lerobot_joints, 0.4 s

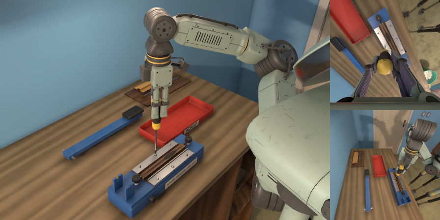R joints 44 119 -60 106 128 -106 -2, 579 131 249, 0 0 -100, -98 21 0, 31. Torso joints 604. Base. Camera -90 548 793, 68 -45 -57, -53 -85 4
{"j1.pos": 44.0, "j2.pos": 119.0, "j3.pos": -60.1, "j4.pos": 106.2, "j5.pos": 127.6, "j6.pos": -106.4, "j7.pos": -1.8, "grip.pos": 26, "t1.pos": 603.8, "forward.pos": 0.0, "left.pos": 0.0, "turn_left.pos": 0.0}

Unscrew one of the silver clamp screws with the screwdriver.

{"j1.pos": 43.6, "j2.pos": 117.8, "j3.pos": -59.9, "j4.pos": 106.9, "j5.pos": 126.8, "j6.pos": -106.7, "j7.pos": 32.6, "grip.pos": 18, "t1.pos": 603.9, "forward.pos": -0.1, "left.pos": -0.2, "turn_left.pos": 0.0}
